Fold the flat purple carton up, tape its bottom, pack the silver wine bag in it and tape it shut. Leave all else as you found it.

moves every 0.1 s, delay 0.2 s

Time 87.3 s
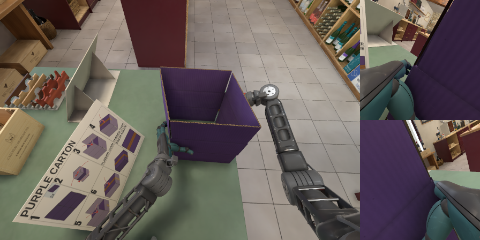C557 R539649353432550447439500579096t514464606i522630607m504631608r488631604e595633272 L501649325568550554562500422096t515536606i519365603m504369608r487369604e425637211 E475558

R498500497 L514499500i504511509
R498501498500500500500t503500501 L511500499i504513510m501502502
R499501501t504501501 L506500496i505515511m501503502
R503500505 L500499494i505517512
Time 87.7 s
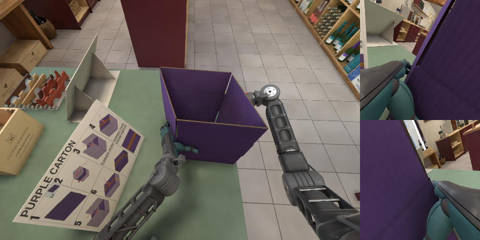C557 R540649352433550445437500577096t513463605i522630607m504631608r488631604e595633272 L504649325566551556565500424096t515536606i519364601m503368607r487369604e428638212 E475558

R509500509t504501501 L494499489i505517512m501503502e487498493
R514499513 L489499486i504515510e482497490
R516496516t504501502 L484496485m500499500e480496488
R518490516 L482491486i501504502m499499499e480495487
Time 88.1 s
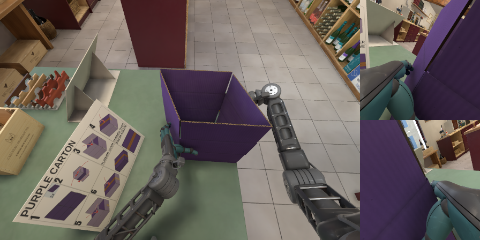C557 R543649354433550444436500577096t515463605i522630607m504631608r488631604e596631275 L502649322566550555564500423096t515536606i523375610m505371609r487369604e425638209 E475558

R518481515t499500500 L482482486i498494496e480493490
R517474513 L484474487i497490493e480492494
R515470512 L485469488i497490494e481491497
R513469511 L487469489i498494496e483490499
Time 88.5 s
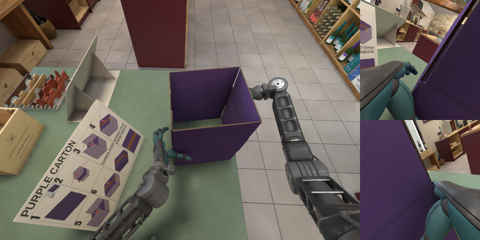C557 R550643361433550445437500577096t517464607i522630607m504631608r488631604e598626281 L495643316567550555563500422096t515536606i524379612m504370608r487369604e416636204 E475558

R510475508t499500500 L490475492
R507484505 L494485495
R504493502 L497493497
hold
